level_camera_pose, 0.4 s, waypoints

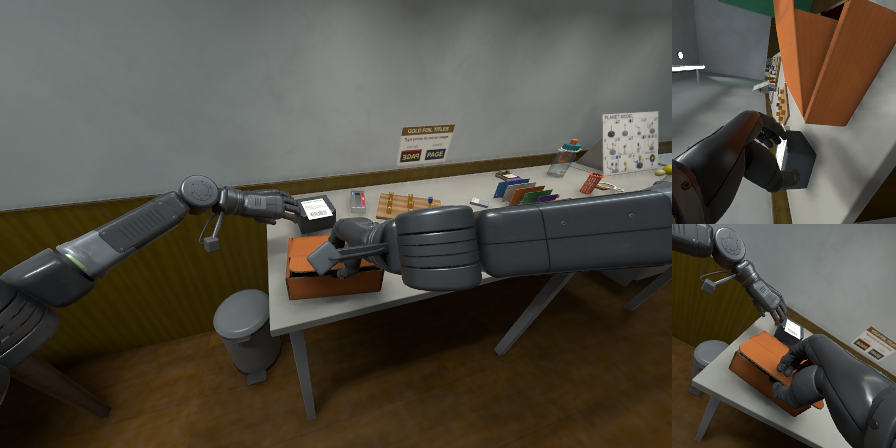R 7 293 294, -22 95 21, -28 -27 92, 17, tips 15 31 124, 21 63 125, 5 62 125, -12 63 122, -28 65 109. L -146 349 522, 19 74 64, -98 20 6, 50, tips 15 -14 124, 21 -79 126, 4 -79 125, -12 -80 122, -28 -81 110. Base. Camera 446, 0 57 82, 100 0 0
R502573323478595521472473592017t500500500i500500500m500500500r500500500l500500500 L464587381519574564402520506050t500500500i500500500m500500500r500500500l500500500 B500500500

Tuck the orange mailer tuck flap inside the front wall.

R502581321479594526470469590017i499499500m499501500 L486592380519574564402521505050i500499499
